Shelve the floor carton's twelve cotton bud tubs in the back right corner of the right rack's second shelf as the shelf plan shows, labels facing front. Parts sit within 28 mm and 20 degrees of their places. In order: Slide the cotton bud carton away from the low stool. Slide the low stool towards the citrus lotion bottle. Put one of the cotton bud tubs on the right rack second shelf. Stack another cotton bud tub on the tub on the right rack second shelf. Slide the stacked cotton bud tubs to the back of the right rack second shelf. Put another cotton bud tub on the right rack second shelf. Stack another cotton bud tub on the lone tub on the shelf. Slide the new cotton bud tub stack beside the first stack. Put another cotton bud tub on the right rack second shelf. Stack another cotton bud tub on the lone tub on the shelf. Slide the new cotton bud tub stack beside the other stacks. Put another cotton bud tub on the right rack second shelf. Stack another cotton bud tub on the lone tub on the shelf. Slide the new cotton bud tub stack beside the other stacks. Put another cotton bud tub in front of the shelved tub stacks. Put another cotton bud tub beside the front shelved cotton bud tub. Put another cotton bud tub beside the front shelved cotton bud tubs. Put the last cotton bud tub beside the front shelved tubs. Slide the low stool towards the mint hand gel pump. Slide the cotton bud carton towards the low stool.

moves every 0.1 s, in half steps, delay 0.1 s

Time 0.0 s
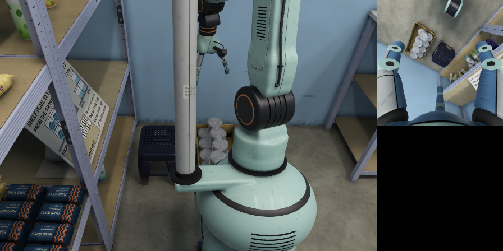C542 R516653493500600499400500492142t500418647i571541647m429541647e547535433

hold
R500506500
R499520502e499518504
R499534502e502534504
R500538500e504540501
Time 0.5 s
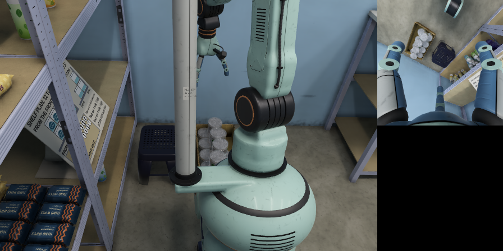C542 R516657493500600499400500492142t500418647i571541647m429541647e546537434

R501530498e504532498
R501518498e503518499
hold
hold
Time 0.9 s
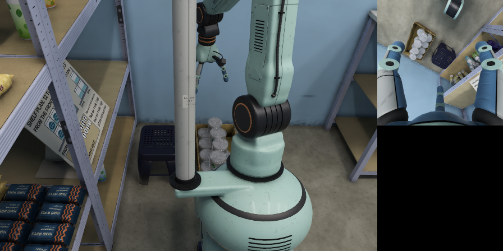C542 R516662493500600499400500492142t500418647i571541647m429541647e547544434

hold
hold
R501512506499512502500t500508500i493496500m507496500
R504528512499528502500t500512500i490494500m510494500
R511550522496548502500t500511500i490495500m510495500
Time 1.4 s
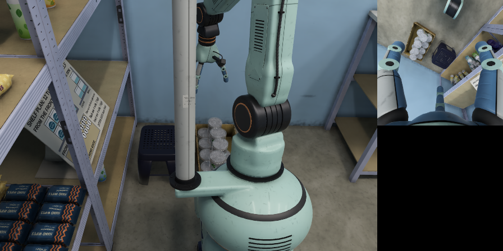C542 R516663493500600499400500496142t500420647i569540647m431540647e547544435

R518570530495568504500t500508499i491495499m509495499
R525584534496580502500t500506500i491495500m509495500
R532590534496586502500t500505500i491494500m509494500
R539592532497592501500t500506500i490494500m510494500
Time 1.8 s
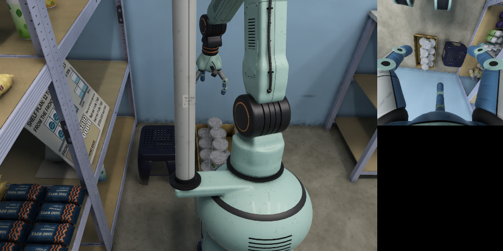C542 R520677499497600496409499542115t500433647i556533647m444533647e542549449

R543592529496592499500t500507500i490494500m510494500
R545590526496590499500t500508500i490494500m510494500
R546592525495590497500t500508500i490494500m510494500
R546594525493590495500t500508500i490494500m510494500
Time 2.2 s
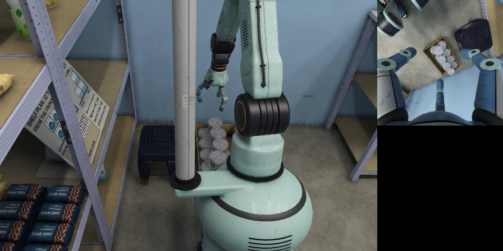C542 R528697505494600495458502591092t500441647i545526647m455526647e541559467

R545594523493588495500t500508500i490494500m510494500
R543594522492590494500t500509500i490494500m510494500
R541596518490590493500t500511500i495498500m505498500
R536598518492588494500t500512500i495498500m505498500
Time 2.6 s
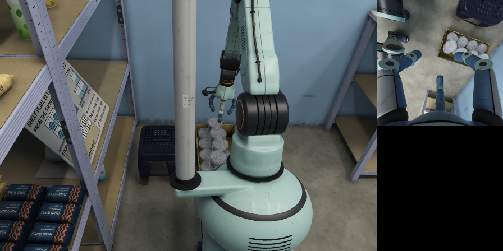C542 R538719510494599492527509596067t500451647i533519647m467519647e544575484

R535598517492590494500t500512500
R530594513493590495500t500505499i491495498m509495498
R525592513495590497500t500504500i499499500m501499500
R525588513496590495500t500502500m499500500
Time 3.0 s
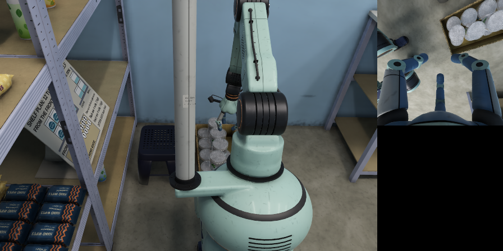C542 R546740514492599489582513556050t500465647i528516647m472516647e549595496

R524586511497592493500
R522582510499590494500i502501500
R522580510499588494500
R526578508500590493500
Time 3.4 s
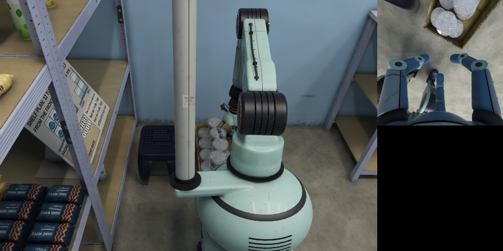C542 R551760516490599492599510490049t500467647i528516647m472516647e554613502

R528578505500592493500
R530580502501592491500
R533582498500590490500
R535592492500588490500
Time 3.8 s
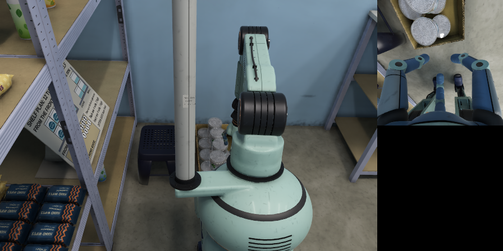C542 R557777517492600498569504428050t500467647i528516647m472516647e557629504

R534602489500584490500
R528602488500568493500
R518590491501546496500
R509566497501526496500
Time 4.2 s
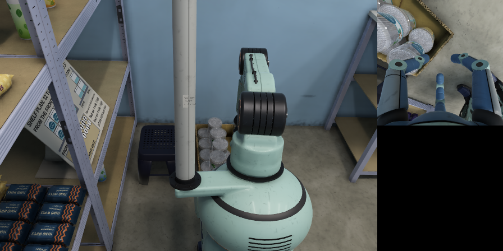C542 R565799514498600499515500401050t500467647i528516647m472516647e560650503

R503540502
R501518503
hold
R499500504
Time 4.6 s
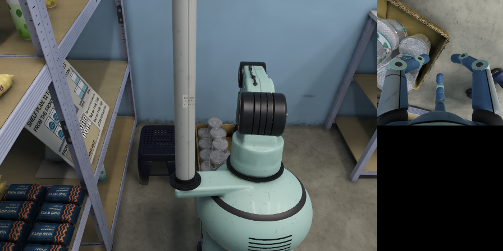C542 R566809513500600500504500400050t500467647i528516647m472516647e561660500

R501500503500500500500
hold
hold
R500516500
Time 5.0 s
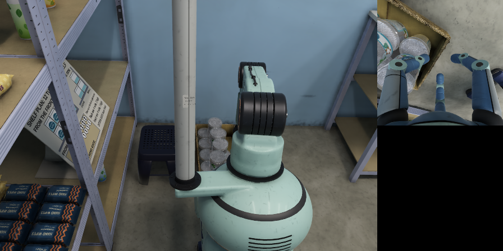C542 R566809513500600500504500400050t500467647i528516647m472516647e561661500

R500534500
R501548498
R500554500
R499552502
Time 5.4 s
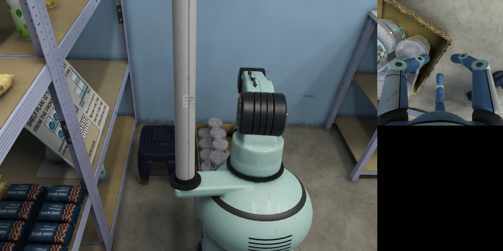C542 R567816513500600500504500400050t500467647i528516647m472516647e561667498

R499544502
R500532500
R500520500
R499510502
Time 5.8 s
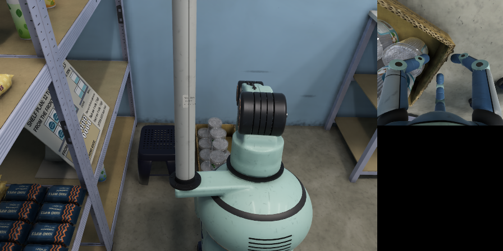C542 R567825513500600499504499400050t500467647i528516647m472516647e560678493

hold
hold
Rt500505500i496498500m504498500
hold
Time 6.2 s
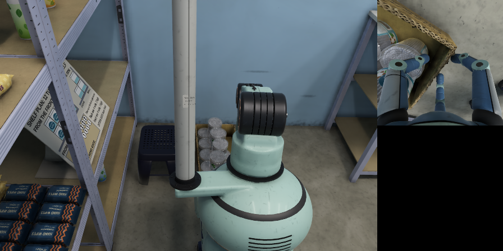C542 R566826513500600500504500400050t500467647i528516647m472516647e560680492

Rt500505500i496498500m504498500
Rt500505500i496497500m504497500
Rt500505500i496497500m504497500
Rt500505500i496497500m504498500
